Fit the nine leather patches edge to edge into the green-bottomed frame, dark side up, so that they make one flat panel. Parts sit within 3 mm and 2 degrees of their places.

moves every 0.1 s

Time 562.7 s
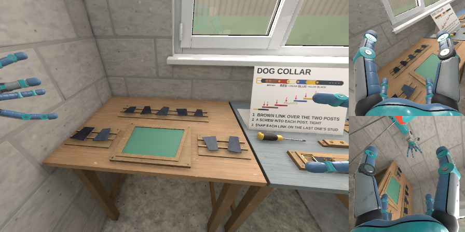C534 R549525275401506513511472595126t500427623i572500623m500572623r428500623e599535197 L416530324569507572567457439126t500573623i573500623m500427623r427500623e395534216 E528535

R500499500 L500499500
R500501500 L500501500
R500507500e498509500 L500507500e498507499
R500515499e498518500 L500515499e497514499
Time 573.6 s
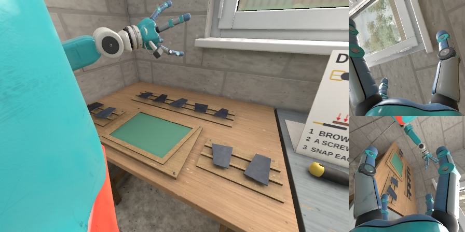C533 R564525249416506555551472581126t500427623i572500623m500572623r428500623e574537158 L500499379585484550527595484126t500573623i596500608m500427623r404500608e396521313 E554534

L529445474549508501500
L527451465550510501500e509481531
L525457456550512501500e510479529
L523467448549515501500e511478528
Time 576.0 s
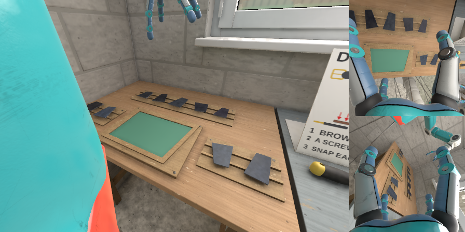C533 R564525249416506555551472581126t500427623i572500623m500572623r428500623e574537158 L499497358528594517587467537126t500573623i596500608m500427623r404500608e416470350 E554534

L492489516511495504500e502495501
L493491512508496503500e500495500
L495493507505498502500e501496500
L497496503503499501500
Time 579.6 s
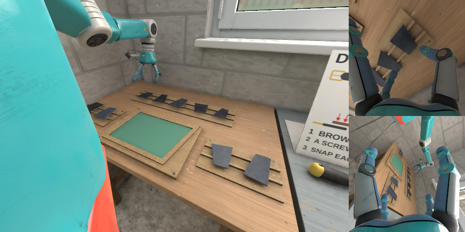C534 R564526249417506555551472581126t500427623i572500623m500572623r428500623e574537158 L467555415495599490417501555064t500539623i596500609m500462623r404500609e443497353 E554534

hold
hold
L496511498
L492523496501499500500
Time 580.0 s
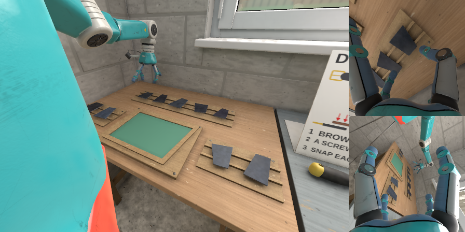C533 R564526249416506555551472581126t500427623i572500623m500572623r428500623e574537158 L466557415494599490417500556064t500539623i596500609m500462623r404500609e443497353 E554534

L491527495
L493522496
L496514497500500501500
hold
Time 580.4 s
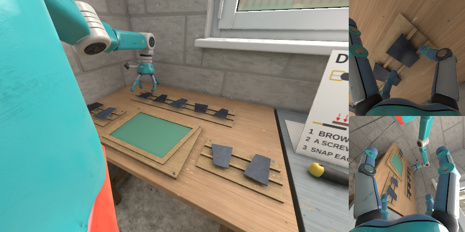C533 R564526249416506555551472581126t500427623i572500623m500572623r428500623e574537158 L463567413493599490416500555064t500539623i596500609m500462623r404500609e442502351 E554534

L500499500
hold
hold
L499501499
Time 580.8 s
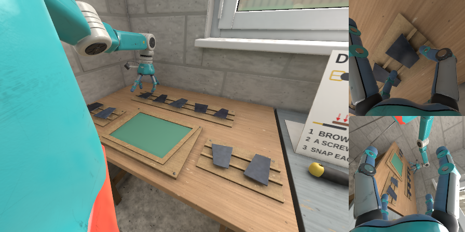C533 R564526249416506555551472581126t500427623i572500623m500572623r428500623e574537158 L464567413493599490416499555064t500539623i596500609m500462623r404500609e442502351 E554534

L499503499
L499504499500500499500
L500504499
L500504499
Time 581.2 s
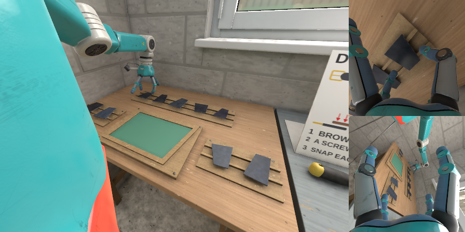C533 R564526249416506555551472581126t500427623i572500623m500572623r428500623e574537158 L463569413494599490416500555064t500539623i596500609m500462623r404500609e442502351 E554534

L499504499
L499503499
L499503499
L499503499
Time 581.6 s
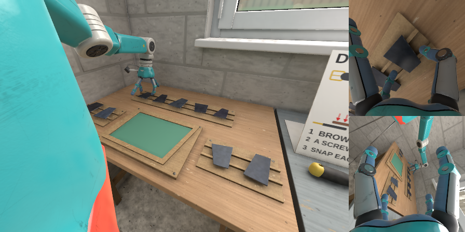C533 R564526249416506555551472581126t500427623i572500623m500572623r428500623e574537158 L463571413494599490416500555064t500539623i596500609m500462623r404500609e443503351 E554534

L500504499
L499504499
L499503500
L499503500
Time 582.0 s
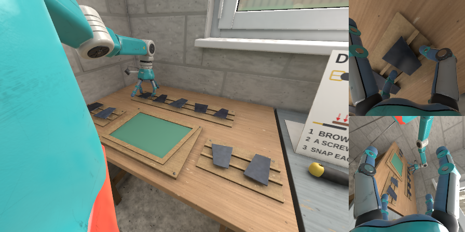C533 R564526249416506555551472581126t500427623i572500623m500572623r428500623e574537158 L463573412494599490416500555064t500539623i596500609m500462623r404500609e444503351 E554534

L500503499
L500503499
L499503499
L499499500
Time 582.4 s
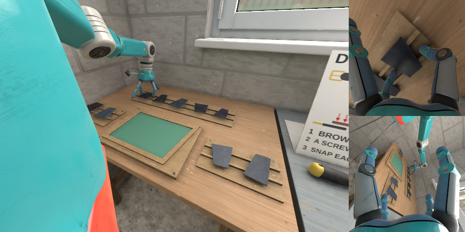C533 R564526249416506555551472581126t500427623i572500623m500572623r428500623e574537158 L463575412494599490416500555064t500539623i596500609m500462623r404500609e445504351 E554534

Lm500499500
hold
hold
hold
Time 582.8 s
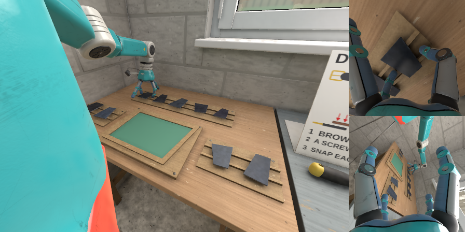C533 R564526249416506555551472581126t500427623i572500623m500572623r428500623e574537158 L463575412494599490416500555064t500539623i596500609m500461623r404500609e445504351 E554534

hold
L500498499t500496500m500503500
L500497500t500495500m500505500
L500497500t500495500
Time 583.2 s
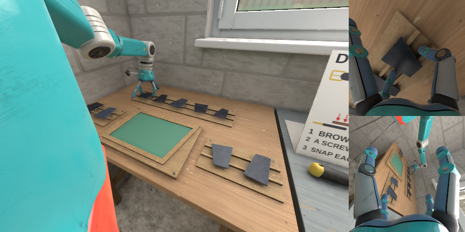C533 R564526249416506555551472581126t500427623i572500623m500572623r428500623e574537158 L463574412494599490416500555060t500536623i596500609m500463623r404500609e445504351 E554534

Lt500494500m500505500
Lt500494500m500505500
Lt500494500m500505500
Lt500494500m500505500
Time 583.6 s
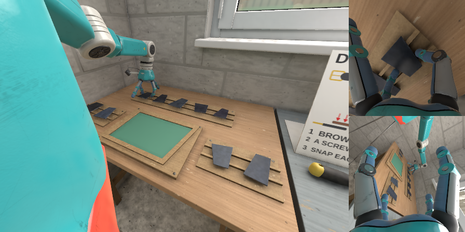C533 R564526249416506555551472581126t500427623i572500623m500572623r428500623e574537158 L463574412494599490416500555047t500529623i596500609m500469623r404500609e445504351 E554534

Lt500494500m500505500
Lt500498499m500502499
Lt500496498i499500501m500507498r501500501
Lt500495497i496500503m500509497r504500503
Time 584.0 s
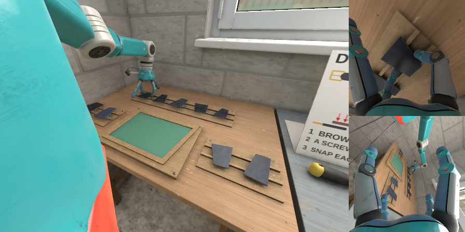C533 R564526249416506555551472581126t500427623i572500623m500572623r428500623e574537158 L463574412494599490416500555044t500527623i596500609m500470623r404500609e445504351 E554534

Lt500494498i495500504r505500504
Li495500504r505500504
Li495500504r505500504
Li495500504r505500504
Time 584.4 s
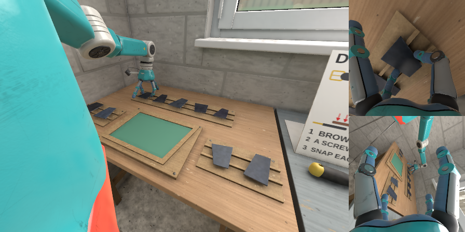C533 R564526249416506555551472581126t500427623i572500623m500572623r428500623e574537158 L463574412494599490416500555043t500527623i590500613m500470623r410500613e445504351 E554534

Li494500504r506500504
hold
L500497499
L503490495502503500500i498500501r502500501
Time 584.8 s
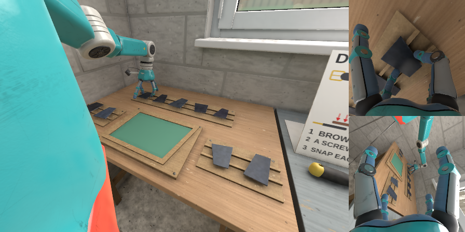C533 R564526249416506555551472581126t500427623i572500623m500572623r428500623e574537158 L463574412494599490416500555043t500527623i584500617m500470623r416500617e444504351 E554534

L505481490505508499500i497500501r503500501
L506480484508521497500
L508485481510533496500
L510490480511540497500
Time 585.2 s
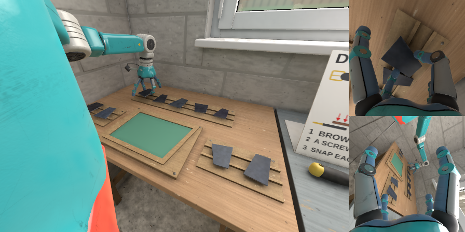C533 R564526249416506555551472581126t500427623i572500623m500572623r428500623e574537158 L466567407496600503435495576043t500526623i581500619m500470623r419500619e427505347 E554534

L510491482511543499500
L509493482510543501500e473495490
L508494482510542503500
L508494482511541505500
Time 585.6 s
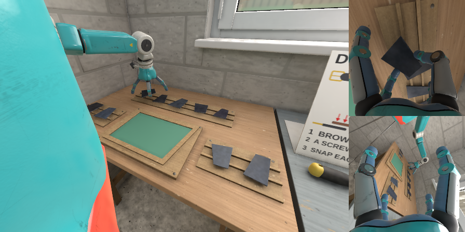C533 R564526249416506555551472581126t500427623i572500623m500572623r428500623e574537158 L470564400502598521492480598043t500526623i581500618m500470623r419500618e414503342 E554534

L509495481512541507500
L510495479512541508500
L511495477511541509500
L513495473511540510500
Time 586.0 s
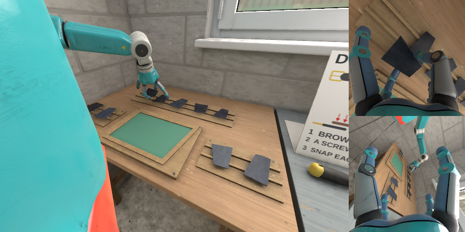C533 R564526249416506555551472581126t500427623i572500623m500572623r428500623e574537158 L475562391508593535552466578043t500526623i581500618m500470623r419500618e407496341 E554534

L514496471510539511500
L517496468507539512500
L518497465505538512500
L520497461505537512500
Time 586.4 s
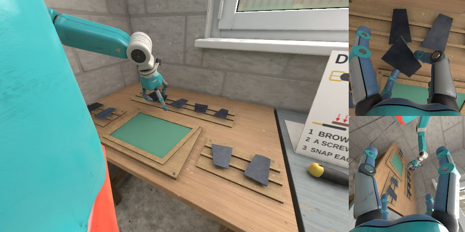C533 R564526249416506555551472581126t500427623i572500623m500572623r428500623e574537158 L482561377515590540590471532043t500526623i581500618m500470623r419500618e406492342 E554534

L522499457504536511500
L524500455502534510500
L524502454499531509500
L525503454492529511500
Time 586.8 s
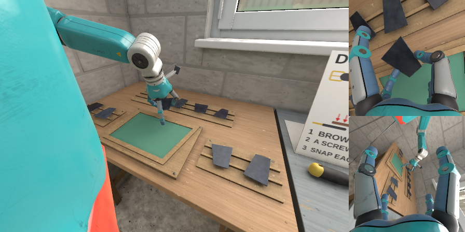C533 R564526249416506555551472581126t500427623i572500623m500572623r428500623e574537158 L492561358520592535597485482043t500526623i581500618m500470623r419500618e412494345 E554534

L524505456484526514500
L522508461478520517500
L519511466475515518500
L515513474479509514500
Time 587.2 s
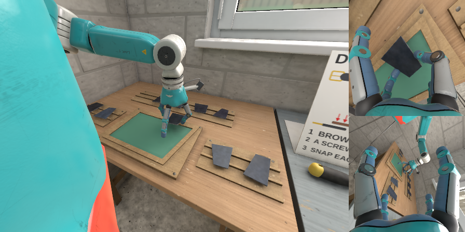C533 R564526249416506555551472581126t500427623i572500623m500572623r428500623e574537158 L501566340504600502589497454043t500526623i581500618m500470623r419500618e428501349 E554534

L509513482486504509500
L503509490493501505500
hold
hold
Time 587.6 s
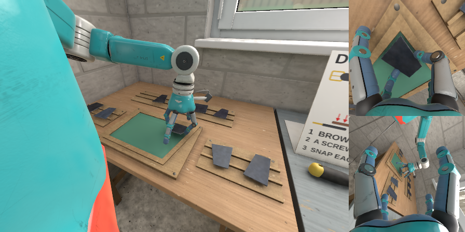C533 R564526249416506555551472581126t500427623i572500623m500572623r428500623e574537158 L504570335495599489587499451043t500526623i581500618m500470623r419500618e435506348 E554534

hold
hold
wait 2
L499499501
hold
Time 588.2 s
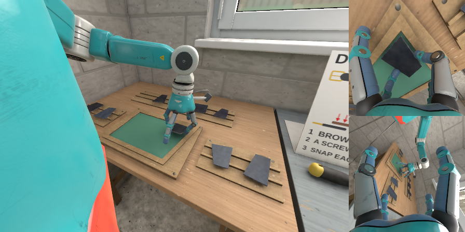C533 R564526249416506555551472581126t500427623i572500623m500572623r428500623e574537158 L504570335495599489587499451043t500526623i581500618m500470623r419500618e435506348 E554534

L500499500
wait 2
L500498499502500500500
L501498498504500499500
L501500498
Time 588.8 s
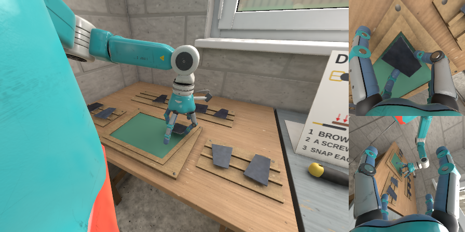C533 R564526249416506555551472581126t500427623i572500623m500572623r428500623e574537158 L504570335495600492587500451043t500526623i581500618m500470623r419500618e435506348 E554534

L500503499502500500500
L500504500
L501502500
L502500500
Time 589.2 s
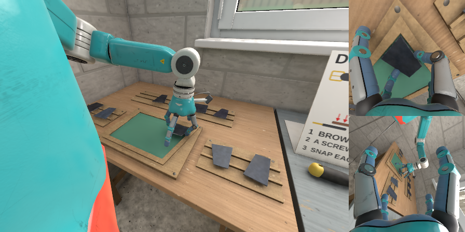C533 R564526249416506555551472581126t500427623i572500623m500572623r428500623e574537158 L504571335495600494587501451043t500526623i581500618m500470623r419500618e436507348 E554534

L502499501
hold
hold
hold
Lt500497499m500505499
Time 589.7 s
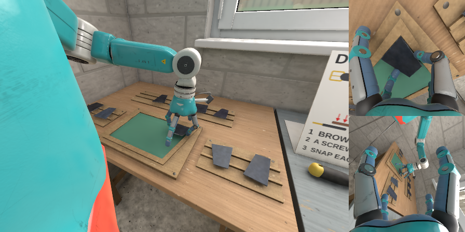C533 R564526249416506555551472581126t500427623i572500623m500572623r428500623e574537158 L505571335495600494587501451043t500527623i581500618m500470623r419500618e436507348 E554534

Lt500499500m500501500
Lt500501500m500499500
Lt500503500m500497500
Lt500504500m500496500
hold
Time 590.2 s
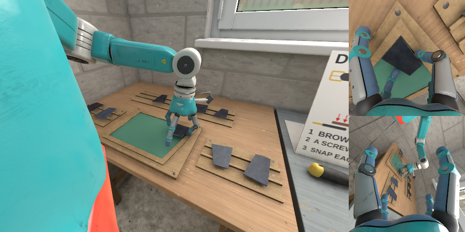C533 R564526249416506555551472581126t500427623i572500623m500572623r428500623e574537158 L505571335495600494587501451048t500529623i581500618m500467623r419500618e436507348 E554534

Lm500499500
Lm500501500
Lt500501500
hold
hold
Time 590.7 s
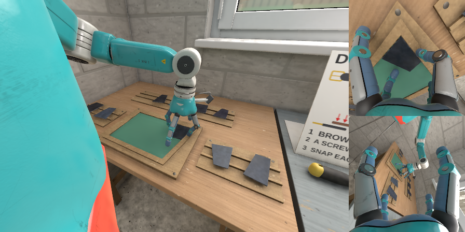C533 R564526249416506555551472581126t500427623i572500623m500572623r428500623e574537158 L505571335495600494587501451051t500531623i581500618m500467623r419500618e436507348 E554534

L504488502503500496500t500499500m500501500
L509477505508500492500
L518474511517500484500t500501500i507500496r493500496
L527477516524501477500i511500494r492500495
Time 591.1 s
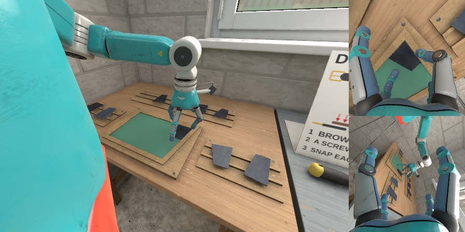C533 R564526249416506555551472581126t500427623i572500623m500572623r428500623e574537158 L509564338508599507587496451049t500531623i583500618m500468623r417500618e434504349 E554534

L537483522521502478500i511500493r491500494
L545488527514502484500i508500494r492500495
L551493532507502492500i505500496r494500496
L552498533502502500500r495500496
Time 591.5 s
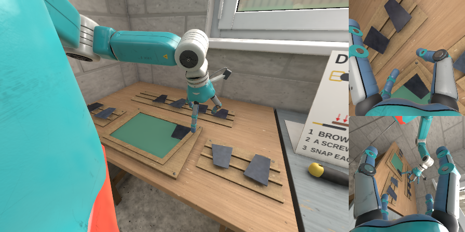C533 R564526249416506555551472581126t500427623i572500623m500572623r428500623e574537158 L528559350531591527584487447051t500532623i594500611m500468623r407500611e441506349 E554534

L548503531495502508500i502500498
L541507527490501515500r498500498
L531510520491500514500
L520513513494500510500i503500497
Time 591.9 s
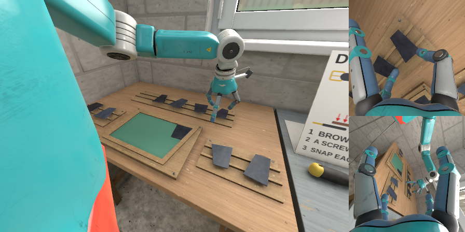C534 R564526249417506555551472581126t500427623i572500623m500572623r428500623e574537158 L546563361516597517584496446051t500532623i593500611m500468623r404500609e465505348 E554534

L508509507497500506500i503500497
L502502502
Li503500497
hold
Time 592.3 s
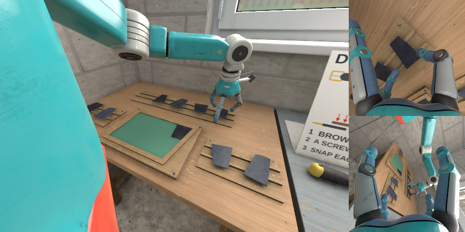C533 R564526249416506555551472581126t500427623i572500623m500572623r428500623e574537158 L549565363511598514584499446051t500532623i593500611m500468623r404500608e471505347 E554534

L499500500
L499507501
L500515503
L501517503
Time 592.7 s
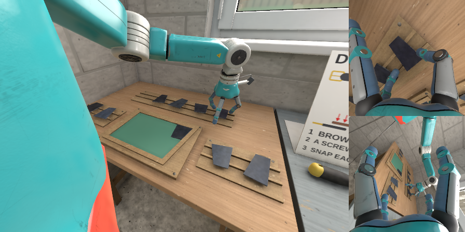C533 R564526249416506555551472581126t500427623i572500623m500572623r428500623e574537158 L549569363511598515584499446051t500532623i593500611m500468623r404500608e472506346 E554534

L501514502
L500508501
L500504500
hold
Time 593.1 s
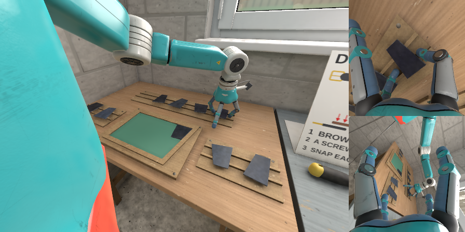C533 R564526249416506555551472581126t500427623i572500623m500572623r428500623e574537158 L549574364511598515584499446051t500532623i593500611m500468623r404500608e473508345 E554534

hold
hold
hold
hold
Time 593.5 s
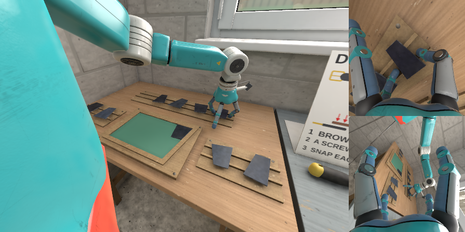C533 R564526249416506555551472581126t500427623i572500623m500572623r428500623e574537158 L549574364511598515584499446051t500532623i593500611m500468623r404500608e473508345 E554534

hold
hold
Lt500495500i503500497m500505500
hold
Lt500495500m500505500
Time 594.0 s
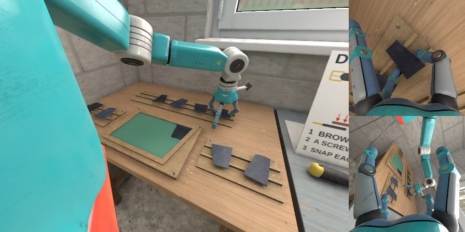C533 R564526249416506555551472581126t500427623i572500623m500572623r428500623e574537158 L549574364511598515584499446043t500528623i593500611m500471623r404500608e473508345 E554534

Lt500495500m500505500
Lt500499500m500501500
Lt500496499i502500498m500506498r502500502
Lt500495498i499500500m500509497r505500504
Lt500493498i498500502m500510497
Li498500502r505500504
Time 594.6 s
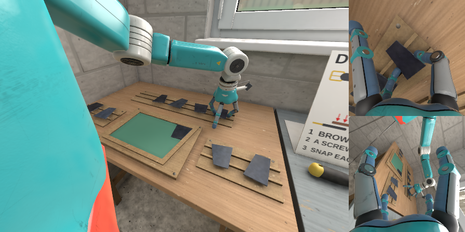C533 R564526249416506555551472581126t500427623i572500623m500572623r428500623e574537158 L549574364511598515584499446040t500527623i590500614m500473623r407500611e473508345 E554534

Li499500501m500508498r505500504
Li499500501r505500504
Lr506500504
hold
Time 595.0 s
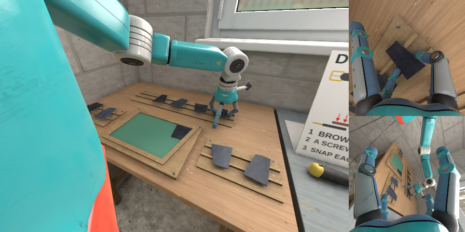C533 R564526249416506555551472581126t500427623i572500623m500572623r428500623e574537158 L549574364511598515584499446040t500526623i589500615m500473623r413500616e473508345 E554534

L497493498500500499500t500495498i499500501m500509497r504500503
L493483496501500498500r504500502
L484476493503499495500e471499509
L471476488506498490500r501500500
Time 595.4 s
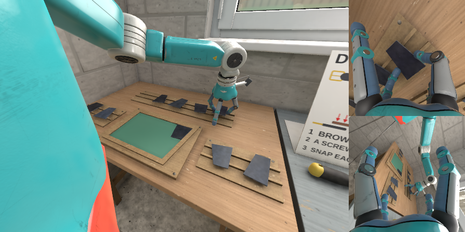C533 R564526249416506555551472581126t500427623i572500623m500572623r428500623e574537158 L546568362514598517584497446040t500526623i588500615m500473623r418500619e467507347 E554534

L459479482508498487500t500494498r501500500
L450482478509498488500
L447487475507497491500
L446493474504497495500
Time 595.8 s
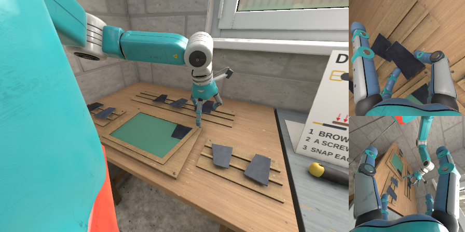C533 R564526249416506555551472581126t500427623i572500623m500572623r428500623e574537158 L527560355529591529585489449040t500526623i588500615m500473623r419500619e440505350 E554534

L445498474500497500500
L446502476494496506500
L450506478488496512500
L459510483480497517500
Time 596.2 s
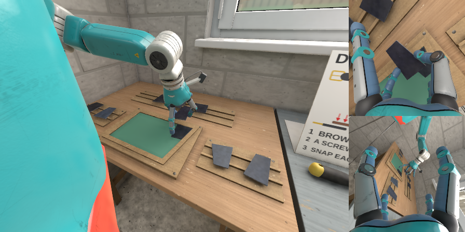C533 R564526249416506555551472581126t500427623i572500623m500572623r428500623e574537158 L504561344521595524589491454040t500526623i588500615m500473623r419500619e423498348 E554534

L469513487476498519500
L480514492480499515500
L488514494487500509500
L495508497494500504500
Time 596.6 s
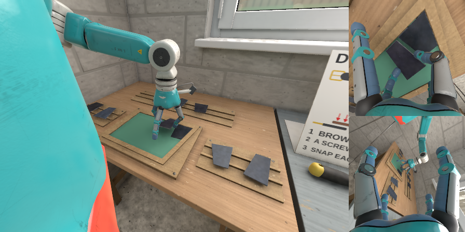C534 R564526249416506555551472581126t500427623i572500623m500572623r428500623e574537158 L494568339500600497590498457040t500526623i588500615m500473623r419500619e423497349 E554534

hold
hold
L500499500500500500500
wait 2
L500503501
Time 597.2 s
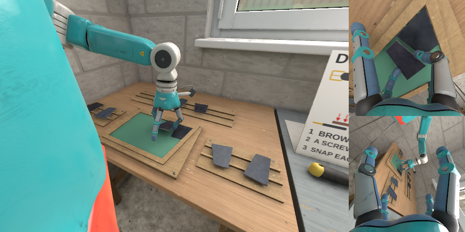C533 R564526249416506555551472581126t500427623i572500623m500572623r428500623e574537158 L493569339499600495590499457040t500526623i588500615m500473623r419500619e424498349 E554534

L500505501
L500505501
L501502500501500499500
L501500500
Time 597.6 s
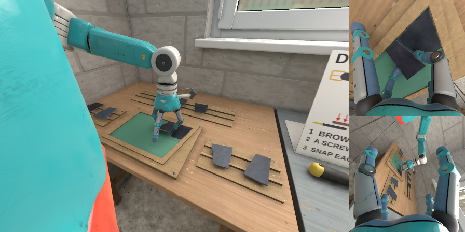C533 R564526249416506555551472581126t500427623i572500623m500572623r428500623e574537158 L494571340500600495590498457040t500526623i588500615m500473623r419500619e424499348 E554534

L501499500
L501499501
hold
hold
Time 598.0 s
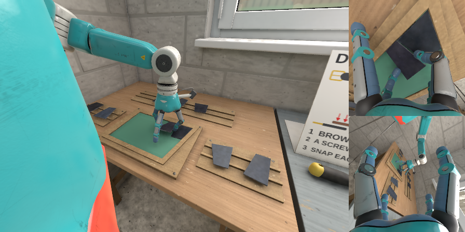C533 R564526249416506555551472581126t500427623i572500623m500572623r428500623e574537158 L494571340500600496590498457040t500526623i588500615m500473623r419500619e424499348 E554534

Lt500495498m500507498
Lt500498499m500503499
Lt500501500m500499500
Lt500502500m500498500
Lt500503500m500497500
Lt500504500m500496500
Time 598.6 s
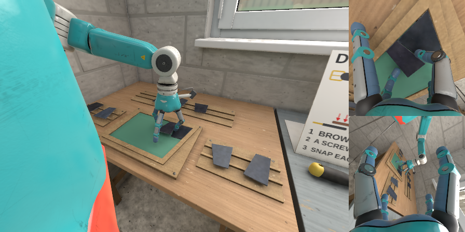C533 R564526249416506555551472581126t500427623i572500623m500572623r428500623e574537158 L494571340500600496590498457045t500529623i588500615m500471623r419500619e424499348 E554534

Li502500499m500497500r496500498
Li505500496r492500495
Li506500495r491500494
Li506500495r491500494
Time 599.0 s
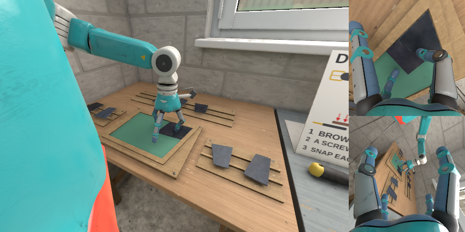C533 R564526249416506555551472581126t500427623i572500623m500572623r428500623e574537158 L494571340500600496590498457050t500532623i591500613m500468623r412500614e424499348 E554534

Li506500495
Li505500495r495500496
Li503500497r496500497
Lt500501500i503500498m500499500
L496492500501497500500t500505500i503500497m500495500r498500498
